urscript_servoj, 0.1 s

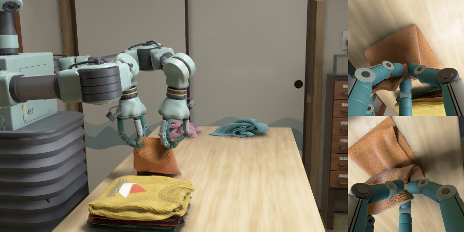R joints 94 9 -88 112 -127 107 122, 405 53 947, 12 7 -99, -60 80 -1, 5, tips 0 -11 143, 7 6 143, -9 4 143. L joints 99 17 -99 83 -110 111 32, 507 68 945, -16 5 -99, 99 6 -16, 6, tips 0 11 145, 10 -5 144, -9 -6 144. Torso joints 327. Base. Camera 767 -1168 1290, -19 96 -20, 98 19 -3
servoj([1.6380, 0.1524, -1.5380, 1.9484, -2.2250, 1.8696, 2.1314]) # right
rq_move(247) # right
set_thumb([0.000, -0.011, 0.143]) # right
set_index([0.007, 0.006, 0.143]) # right
set_middle([-0.009, 0.004, 0.143]) # right
servoj([1.7280, 0.2903, -1.7321, 1.4440, -1.9191, 1.9407, 0.5524]) # left
rq_move(244) # left
set_thumb([0.000, 0.011, 0.145]) # left
set_index([0.010, -0.005, 0.144]) # left
set_middle([-0.009, -0.006, 0.144]) # left
set_torso([0.327])
set_base([0.000, 0.000, 0.0000])

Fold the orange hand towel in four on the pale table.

servoj([1.5878, 0.2177, -1.5078, 1.9889, -2.2336, 1.8190, 2.1352]) # right
rq_move(244) # right
set_thumb([0.000, 0.005, 0.134]) # right
set_index([-0.012, -0.007, 0.128]) # right
set_middle([0.012, -0.007, 0.127]) # right
servoj([1.7368, 0.2242, -1.7786, 1.3787, -1.9274, 1.9777, 0.5291]) # left
rq_move(255) # left
set_thumb([0.000, 0.004, 0.142]) # left
set_index([0.001, 0.000, 0.139]) # left
set_middle([0.000, 0.000, 0.139]) # left
set_base([0.000, 0.000, -0.0005])
